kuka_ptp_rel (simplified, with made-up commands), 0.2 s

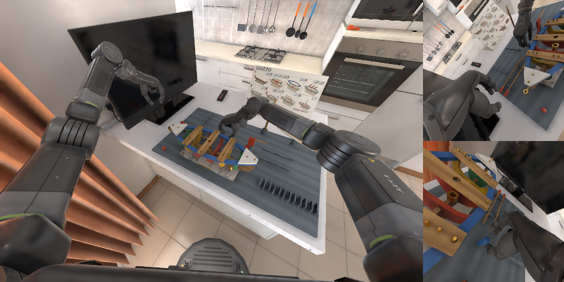R joints 75 22 -81 62 95 -54 -31, 594 -53 979, -1 0 -100, 45 89 0, 30, tips 15 25 124, 23 69 125, 6 70 125, -10 40 66, -22 39 60. L joints 77 28 -33 44 71 -89 -48, 638 289 1134, 0 0 -100, -59 81 0, 25, tips 15 -27 124, 24 -66 125, 6 -67 125, -10 -41 66, -21 -39 60. Torso joints 393. Base. Head 3 47. Camera 74 5 1485, 68 3 -73, 5 -100 0

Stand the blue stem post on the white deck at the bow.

R: PTP_REL {A1 -0.02, A2 -0.06, A3 0.03, A4 -0.13, A5 0.03, A6 -0.03, A7 -0.09}
R: GRIP(30.0)
L: PTP_REL {A1 0.06, A2 -0.06, A3 -0.02, A4 -0.17, A5 -0.02, A6 0.03, A7 -0.08}
L: GRIP(24.5)
